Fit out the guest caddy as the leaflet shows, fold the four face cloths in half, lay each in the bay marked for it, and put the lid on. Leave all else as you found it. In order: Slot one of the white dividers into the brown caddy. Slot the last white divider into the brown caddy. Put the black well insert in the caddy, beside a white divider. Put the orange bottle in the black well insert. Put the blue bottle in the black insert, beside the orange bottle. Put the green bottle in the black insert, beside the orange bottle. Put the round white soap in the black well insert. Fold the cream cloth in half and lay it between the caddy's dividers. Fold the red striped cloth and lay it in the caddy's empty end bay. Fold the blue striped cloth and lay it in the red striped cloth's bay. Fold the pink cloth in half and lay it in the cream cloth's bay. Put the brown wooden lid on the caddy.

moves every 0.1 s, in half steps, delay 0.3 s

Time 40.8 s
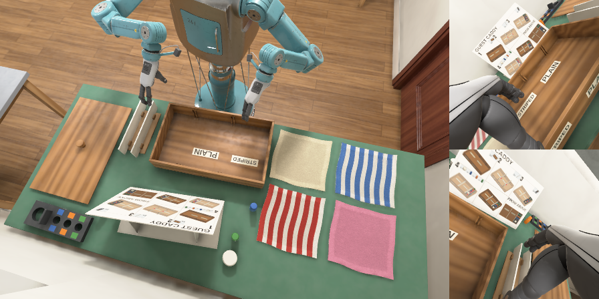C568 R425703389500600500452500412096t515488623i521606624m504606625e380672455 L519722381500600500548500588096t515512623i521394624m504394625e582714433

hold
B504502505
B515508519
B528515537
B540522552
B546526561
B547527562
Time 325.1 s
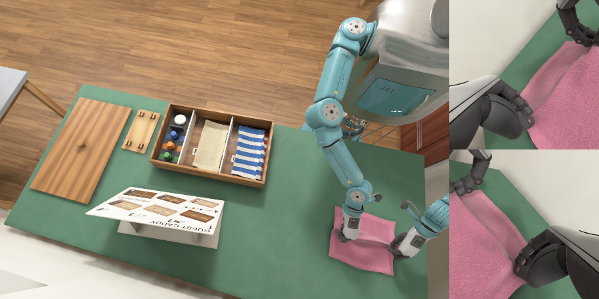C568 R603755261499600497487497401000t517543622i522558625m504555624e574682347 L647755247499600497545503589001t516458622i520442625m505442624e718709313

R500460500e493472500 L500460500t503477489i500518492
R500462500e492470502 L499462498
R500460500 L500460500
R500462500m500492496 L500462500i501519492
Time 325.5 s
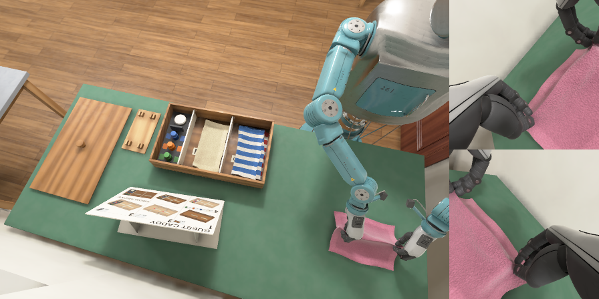C568 R603747261499600497487497401000t517543622i523558625m505555624e572678348 L647747247499600498545503589000t516458622i520442625m504443625e719707312

R500460500 L500460500
R500462500 L500462500
R500464500 L500466500
R500470500 L500470500m501509496
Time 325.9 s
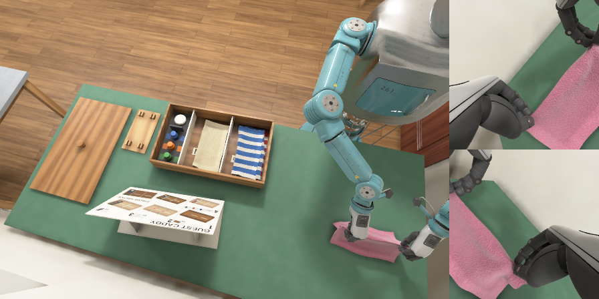C568 R603739261499600497487497401000t517543622i523558625m504555624e570672348 L647739247499600498545503589000t516458622i520442625m504443625e719704310

R499476498 L499474498
R500482500 L500482500
R500490500 L500490500t500476489
hold
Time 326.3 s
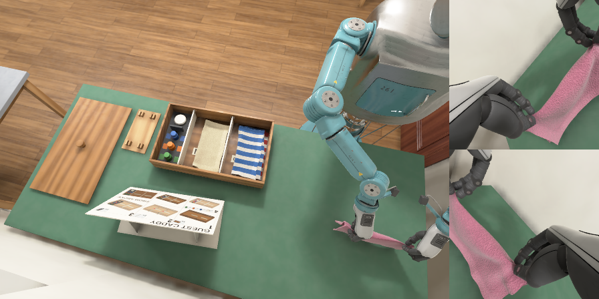C568 R603731261499600497487497401000t517543622i523558625m504555624e569669348 L647732247499600498545503589000t518458622i524443625m504443625e719701309

hold
Lm500510496
hold
hold
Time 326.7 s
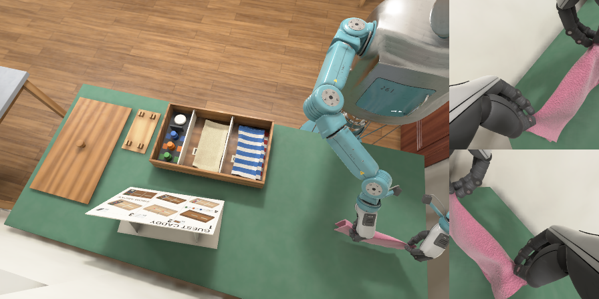C568 R603729261499600497487497401000t517543622i523558625m504555624e569668348 L647729247499600498545503589000t519458623i524443625m505443625e718700308

Lt500476488
hold
hold
hold
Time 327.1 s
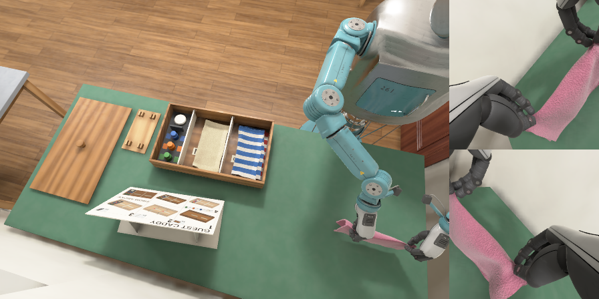C568 R603729261499600497487497401000t517543622i523558625m504555624e569668348 L647729247499600498545503589000t518458623i524443625m504443625e718700308

hold
hold
hold
hold
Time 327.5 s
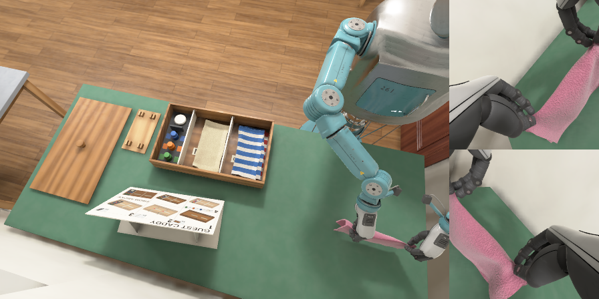C568 R603729261499600497487497401000t517543622i523558625m504555624e569668348 L647729247499600498545503589000t518458623i524443625m504443625e718700308

hold
hold
hold
hold
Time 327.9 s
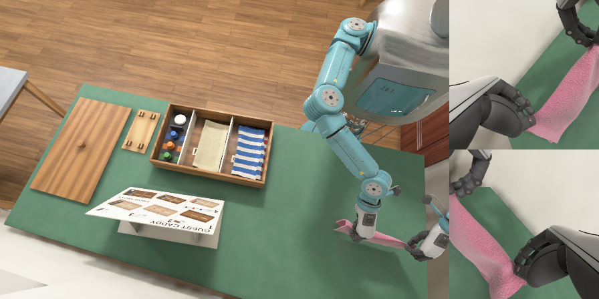C568 R603729261499600497487497401000t517543622i523558625m504555624e569668348 L647729247499600498545503589000t518458623i524443625m504443625e718700308

R505498504500502500500 L504498502500502500500
R509496511500504500500 L507496505500506500500
R513494518500506500500 L509494508500508500500
R516492523500508500500e495484503 L510492510500508500500
R520490527500510500500e497482502 L514490513500510500500t500475488e525494499
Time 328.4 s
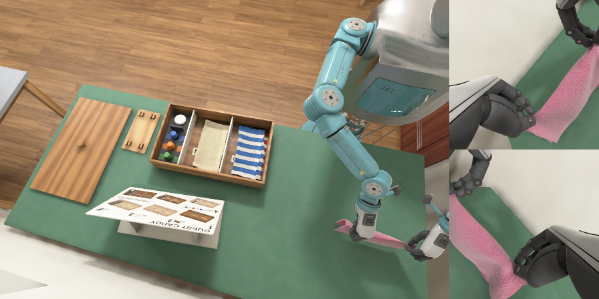C568 R603729261499600498487497401000t517543622i523558625m504555624e569668348 L647729247499600498546503589000t518458623i524443625m504443625e719700308

R524490530500510500500e500484500 L519490512500512500500
R526488533500512500500e498482504 L520488514500514500500
R528488537502514499500 L519488517502514499500
R531488538502514499500 L520486519502514499500m500510495
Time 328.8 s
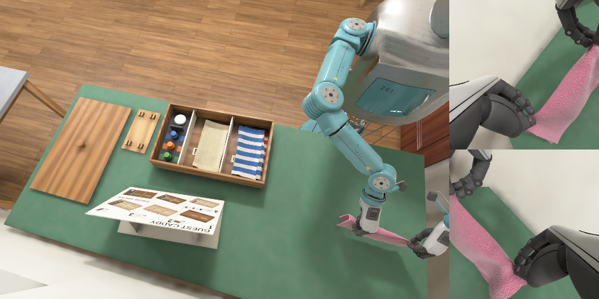C568 R606727266499600497481497402000t516543622i523558625m504555624e568665349 L649728250499600498551503586000t519458623i524443625m504443625e723700308

R533488537500514500500 L520486519501514502500
R531488538500514500500 L522488518500514500500
R531488538500514500500 L520488519500514500500i495519492
R531488538502514499500 L520488519500514500500
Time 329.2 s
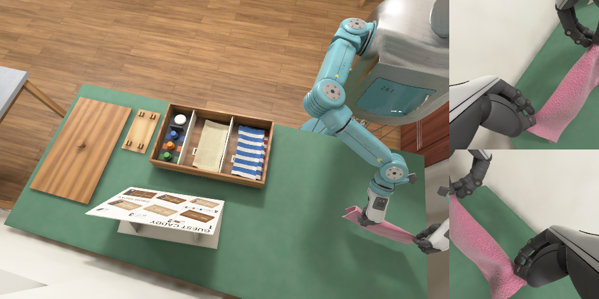C568 R612725273500600497472497404000t516543622i523558625m504555624e568662349 L653725253499600498559503580000t519458623i524442625m504443625e728699309

R531486538503512501500 L520486519502514499500
R533486537501512502500e519482493 L520486519502514499500i501520491
R533488537500514500500e521484492 L519486517500514500500
R533488537500514500500e523490491 L518488520500514500500
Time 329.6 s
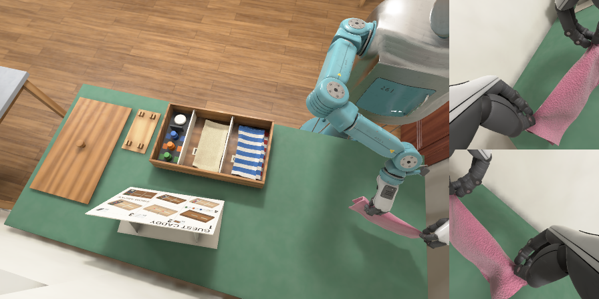C568 R618722281500600497463497407000t516543622i523558625m504555624e570660348 L658722257498600498567503574000t517457623i519442625m504446624e734699310

R532486535500514500500e521492492 L518488520500512500500
R533488537502514499500e527488491 L518488520501514502500
R533488537503514501500 L518488520503514501500
R533488537501514502500 L517488518502514499500
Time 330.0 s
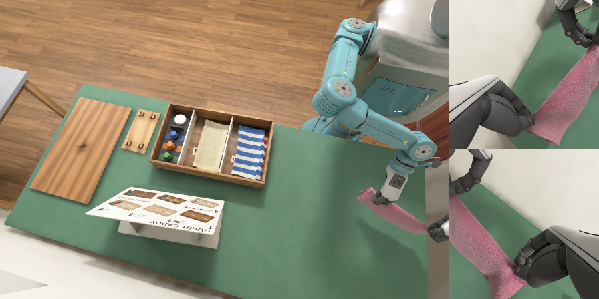C568 R625720289499600497454497411000t516543622i523558625m504555624e574657347 L662720261498600498574503567000t517457623i516443625m504446624e739698311

R532488535500514500500 L517486518500514500500
R533488537500514500500 L518486520500514500500
R533486534500514500500 L518488520500514500500
R533486534500514500500 L516488521500514500500
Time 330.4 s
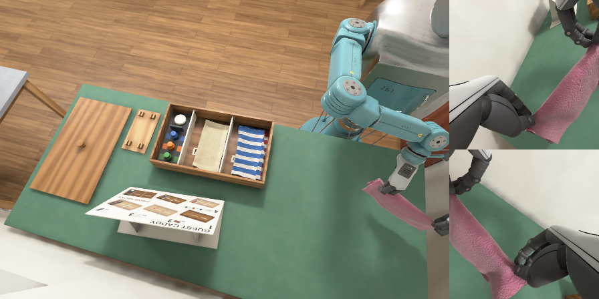C568 R632717296499600498445497416000t516543622i523557625m504555624e579655345 L665717265498600499580503559000t517457623i516443625m504447624e744696312

R533488534502514499500 L516488521500512500500
R534488536503514501500 L516488521500514500500
R534488536501512502500 L516488521502514499500
R532488532500512500500e539490496 L515488519502512499500
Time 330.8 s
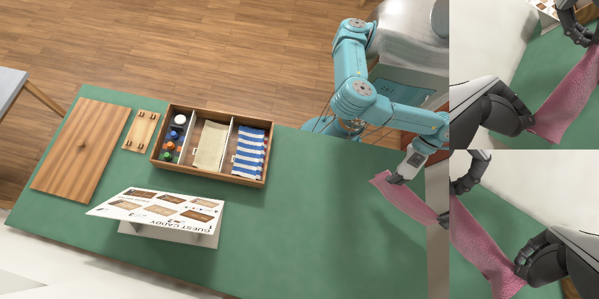C568 R638714304499600497437497422000t516543622i523557625m504555624e586654344 L669714269497600498586503551000t517457623i516443625m504447624e748695314

R529490530500512500500 L514488517500512500500
R526490524500510500500 L512490516500510500500
R522492522500508500500 L510492513500508500500
R517494518502508499500 L509494511500508500500
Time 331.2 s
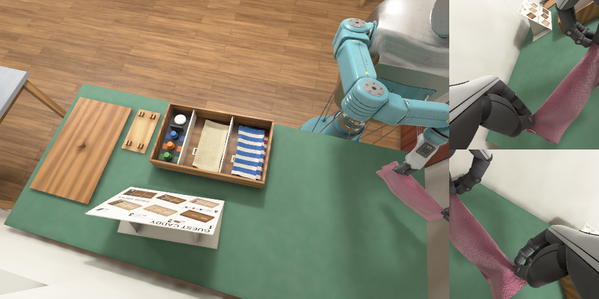C568 R645712311498600498430497429000t516543622i523557625m504555624e593653343 L672712273498600499590503543000t518457623i516443625m504447624e752694315

R514494513 L507496508
R508496507500504500500 L503498505
L501498502502502499500
hold
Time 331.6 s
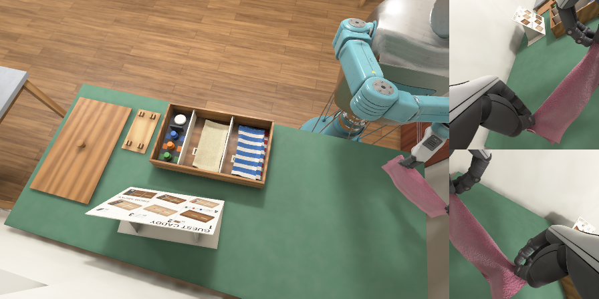C568 R650710316498600498425497433000t516543622i523557625m504555624e598653342 L674710276497600499593503536000t518457623i516443625m504447624e754693316

L499500498500500500500
hold
hold
hold
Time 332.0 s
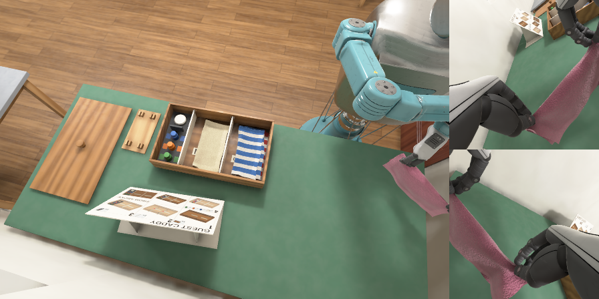C568 R651709316498600498424498435000t515543622i523557625m504555624e600653342 L675710277498600499594502535000t518457623i516443625m504447624e754693316

hold
hold
hold
hold
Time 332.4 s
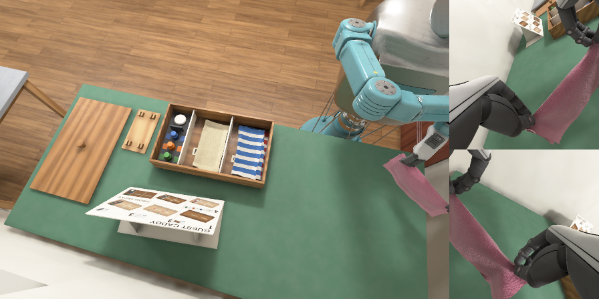C568 R651709316498600498424498435000t515543622i523557625m504555624e600653342 L675710277498600499594503535000t518457623i516443625m504447624e754693316

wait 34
B501497496
B504491488
B509482477
B513473465
B516465454
L497500502 B518457444
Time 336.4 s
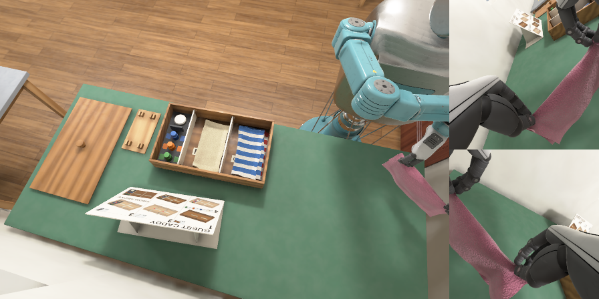C568 R648709317498600498423497436000t515543622i523557625m504555624e597653343 L672710276497600499594503534000t518457623i516443625m504447623e751693315

B521451437
B523447431
B524444426
B524441423
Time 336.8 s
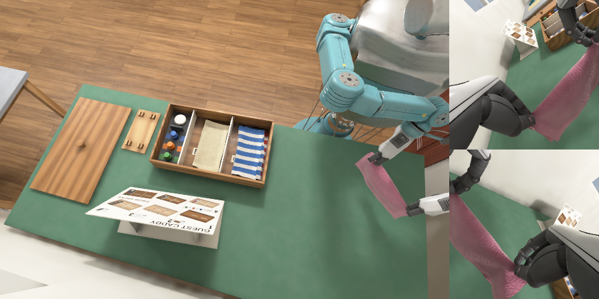C568 R620709318498600498416497447000t515543622i523557625m504555624e572653351 L637710275497600500598503521000t518457623i516443625m504447623e721693303

B524440423
R499500503 B524441424
B523444427
B522448432
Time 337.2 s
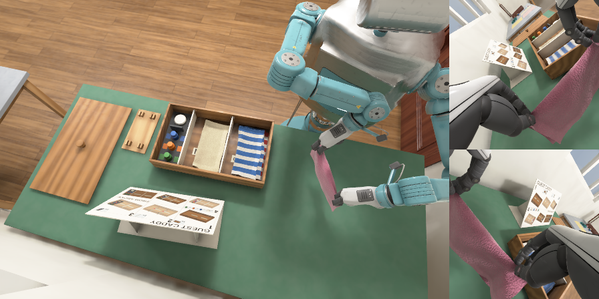C568 R573710330498600499406498466000t515543622i523557624m504555624e535653373 L581710284498600500600502499000t518457623i516443625m504448623e669693293

B520453439
B517460447
B515467456
B512475467
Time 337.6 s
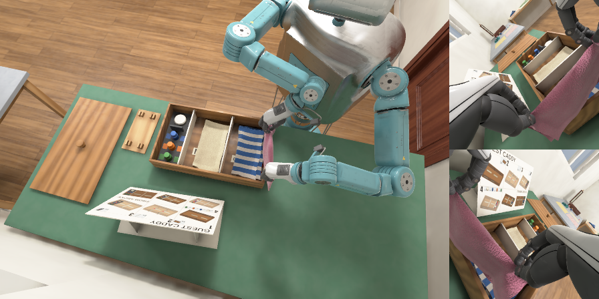C568 R530710352498600499401498488000t515543622i523557624m504555624e502653402 L528710306498600501597502477000t519456623i516442625m504448623e616693294

B508484478
B503493490
hold
L503500498501500502500
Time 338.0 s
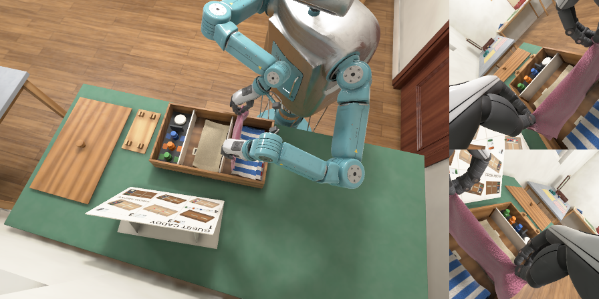C568 R507710371498600499400498502000t515543622i523557624m504555624e486653424 L498710325498600501593502464000t519456623i516442625m504448623e584693301

hold
L498500501
hold
hold
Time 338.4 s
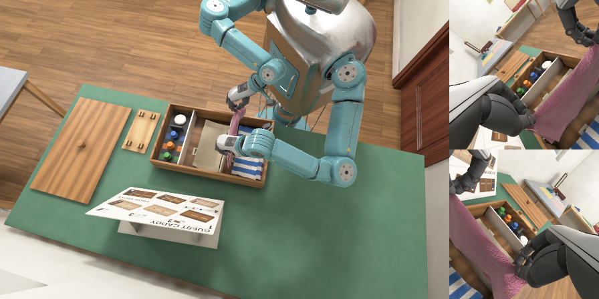C568 R505710373497600500400497503000t515543622i523557624m504555624e484653426 L495710327497600501593503462000t519456623i516442625m504448623e580693302

hold
hold
hold
hold
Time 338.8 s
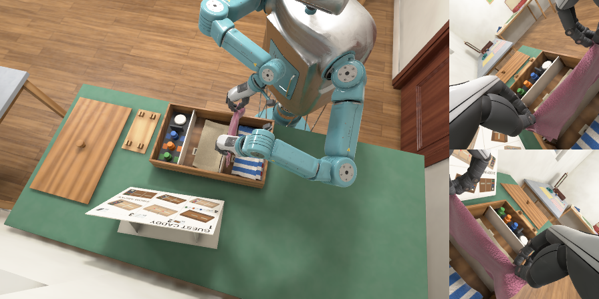C568 R504710373497600500400497504000t515543622i523557624m504555624e484653426 L495710327497600501593503462000t519456623i516442625m504448623e580693302

hold
hold
hold
hold
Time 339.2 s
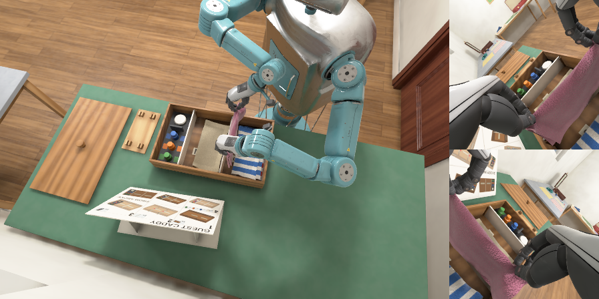C568 R504710373497600500400497504000t515543622i523557624m504555624e484653426 L495710328497600501593503462000t519456623i516442625m504448623e580693302

hold
hold
hold
hold
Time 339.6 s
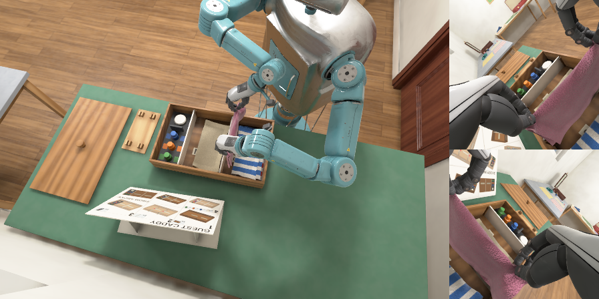C568 R504710373497600500400498504000t515543622i523557624m504555624e484653426 L495710328497600501593503462000t519456623i516442625m504448623e580693302

hold
hold
hold
hold
